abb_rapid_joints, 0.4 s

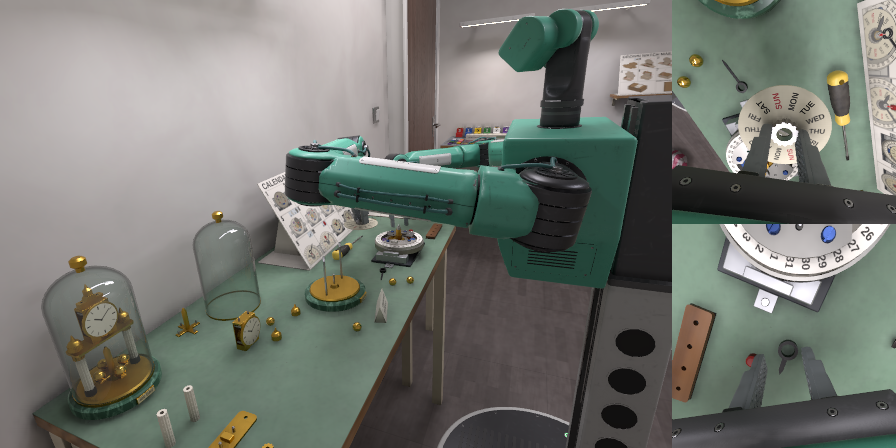R joints 65 66 -69 114 -93 91 104, 497 -338 896, -7 10 -99, 84 53 -1, 38. L joints 98 11 -94 92 -77 82 -39, 534 -79 998, -6 -10 -99, 88 -48 -1, 26. Torso joints 605. Base. Camera 108 936 1383, 42 -84 -34, -90 -43 -7
T_ROB_R: MoveAbsJ [64.7,66.0,-68.8,113.9,-93.4,90.7,103.6], vmax, fine, tool0;
T_ROB_R: g_MoveTo 38.3;
T_ROB_L: MoveAbsJ [98.4,10.9,-94.1,91.9,-77.5,81.9,-38.7], vmax, fine, tool0;
T_ROB_L: g_MoveTo 26.2;
Set_torso [605.4];
Set_base [0.0,0.0,0.0];

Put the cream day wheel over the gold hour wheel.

T_ROB_R: MoveAbsJ [63.6,66.1,-69.1,113.9,-94.4,89.3,108.0], vmax, fine, tool0;
T_ROB_L: MoveAbsJ [99.4,0.3,-94.2,92.3,-78.3,79.1,-22.4], vmax, fine, tool0;
T_ROB_L: g_MoveTo 1.1;
Set_base [0.0,-0.1,0.0];
